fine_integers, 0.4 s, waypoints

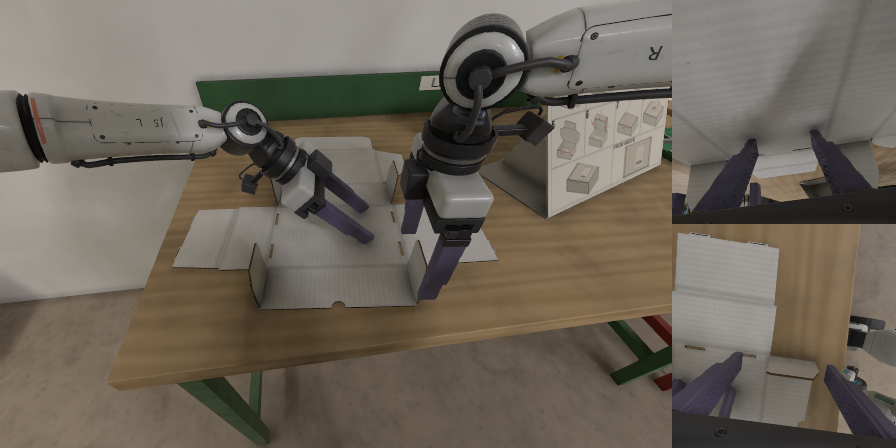R 411 -122 56, 0 0 -100, -100 -3 0, 110. L 525 -50 20, 2 -71 -71, 100 3 0, 70. Base. Head 0 45. Camera 149 1 385, 71 0 -71, 0 -100 0
41129,-12167,5629,-22498,21910,-41,10981,52469,-4951,1960,17334,17753,-7178,7036,0,0,0,1,7863

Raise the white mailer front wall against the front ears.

43889,-12047,6896,-22518,21906,13,9981,52456,-4955,291,17473,17893,-7020,7026,11,-11,-6,-25,7854
